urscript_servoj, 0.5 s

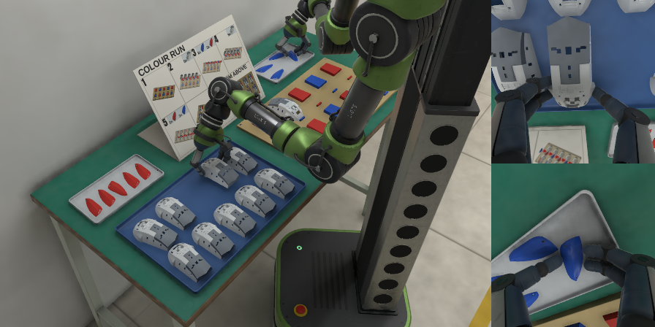R joints 83 13 77 41 -102 76, 213 -645 -2, 4 1 -100, -90 -43 -4, 27, tips 0 -23 129, 12 21 131, -12 22 131. L joints -39 6 93 -40 -95 -101, 451 12 36, -3 2 -100, 70 71 -1, 55, tips 0 36 145, 12 -36 147, -12 -37 147. Torso joints 680. Base. Camera 292 1016 1050, 4 -71 -70, -100 -6 0
servoj([1.4410, 0.2213, 1.3446, 0.7141, -1.7728, 1.3307]) # right
rq_move(200) # right
set_thumb([0.000, -0.023, 0.129]) # right
set_index([0.012, 0.021, 0.131]) # right
set_middle([-0.012, 0.022, 0.131]) # right
servoj([-0.6754, 0.1013, 1.6195, -0.6919, -1.6498, -1.7667]) # left
rq_move(143) # left
set_thumb([0.000, 0.036, 0.145]) # left
set_index([0.012, -0.036, 0.147]) # left
set_middle([-0.012, -0.037, 0.147]) # left
set_torso([0.680])
set_base([0.000, 0.000, 0.0000])

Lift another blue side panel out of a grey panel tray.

servoj([1.4406, 0.2236, 1.3333, 0.7124, -1.7671, 1.3259]) # right
rq_move(221) # right
set_thumb([0.000, -0.017, 0.128]) # right
set_index([0.012, 0.016, 0.130]) # right
set_middle([-0.012, 0.017, 0.130]) # right
servoj([-0.6766, 0.1039, 1.6169, -0.6925, -1.6512, -1.7664]) # left
rq_move(173) # left
set_thumb([0.000, 0.010, 0.138]) # left
set_index([0.012, -0.012, 0.140]) # left
set_middle([-0.012, -0.013, 0.141]) # left
